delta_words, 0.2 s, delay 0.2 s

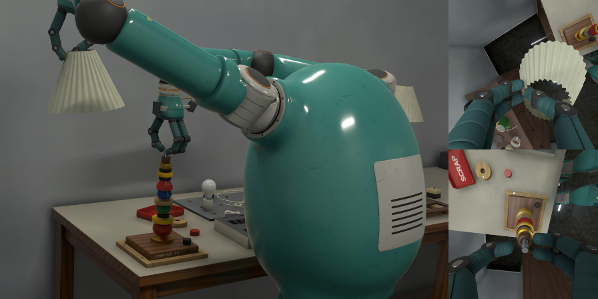R -123 341 1622, -1 100 0, 69 1 -73, 26, tips 0 -22 130, 12 21 130, -12 21 130. L -336 98 1444, -22 98 -2, 97 22 9, 0, tips 0 8 145, 12 -6 146, -12 -6 146. Base. Camera 601, 1 19 98, 100 -7 0

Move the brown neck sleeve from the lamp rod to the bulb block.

R left 1 down 22 near 1 tipaway 0 close 9t500505500i500495500m500496500 L down 1 tipaway 0t500493497i500505498m500506498 B500500500
